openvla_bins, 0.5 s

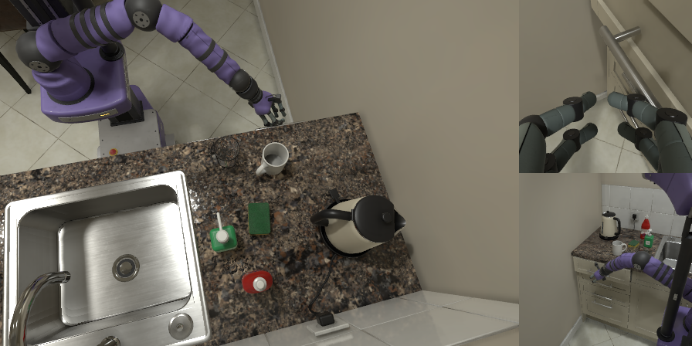R 77 -218 1166, 58 37 72, -21 93 -31, 11, tips 19 -16 146, 18 10 145, -18 21 146, -18 -17 146. Camera 1060, 7 -30 -95

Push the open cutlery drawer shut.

135 155 120 127 135 139 44 128 128 128 128 130 129 128 126 129 128 128 128
